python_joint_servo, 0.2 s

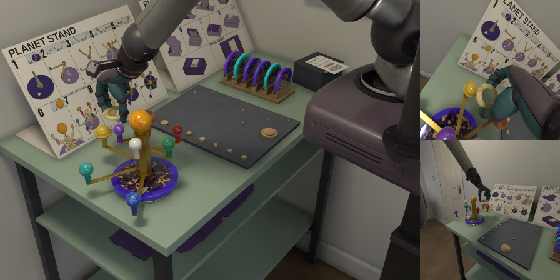R joints -50 55 -22 90 -34 11 75, 584 290 156, 0 0 -100, 100 -3 0, 53, tips 15 12 125, 24 80 125, 6 81 126, -10 43 56, -22 42 51. Torso joints 863. Base. Camera -308 833 764, 60 -57 -56, -69 -72 0
arm.servo_j([-0.870, 0.963, -0.392, 1.562, -0.593, 0.189, 1.309])
arm.gripper.move(0.053)
arm.move_thumb(0.015, 0.012, 0.125)
arm.move_index(0.024, 0.080, 0.125)
arm.move_middle(0.006, 0.081, 0.126)
arm.move_ring(-0.010, 0.043, 0.056)
arm.move_little(-0.022, 0.042, 0.051)
torso.move(0.863)
base.move(0.000, 0.000, 0.000)

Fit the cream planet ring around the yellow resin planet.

arm.servo_j([-0.861, 1.033, -0.353, 1.437, -0.568, 0.262, 1.306])
arm.gripper.move(0.038)
arm.move_thumb(0.015, 0.021, 0.124)
arm.move_index(0.024, 0.076, 0.125)
arm.move_middle(0.006, 0.077, 0.124)
arm.move_little(-0.021, 0.041, 0.052)
